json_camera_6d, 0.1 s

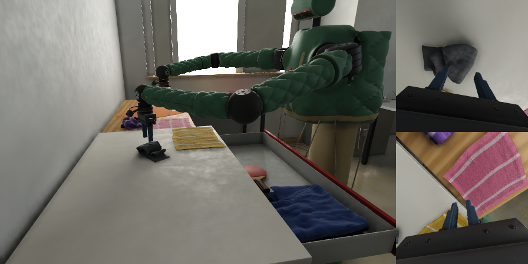R -215 -178 1558, 2 95 32, 32 -31 89, 20. L -242 24 1153, 1 95 32, -54 -26 80, 60. Base. Camera 1285, -2 -95 -32
{"right": {"position": [-0.215, -0.178, 1.558], "rotation": [-0.946, -0.085, 0.314, 0.325, -0.308, 0.894], "gripper": 0.020}, "left": {"position": [-0.242, 0.024, 1.153], "rotation": [-0.839, 0.184, -0.511, -0.543, -0.259, 0.799], "gripper": 0.060}, "base": [0.000, 0.000, 0.000]}

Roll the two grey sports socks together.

{"right": {"position": [-0.215, -0.178, 1.558], "rotation": [-0.946, -0.084, 0.314, 0.325, -0.309, 0.894], "gripper": 0.020}, "left": {"position": [-0.242, 0.027, 1.155], "rotation": [-0.844, 0.182, -0.504, -0.536, -0.259, 0.803], "gripper": 0.060}, "base": [0.000, 0.000, 0.000]}
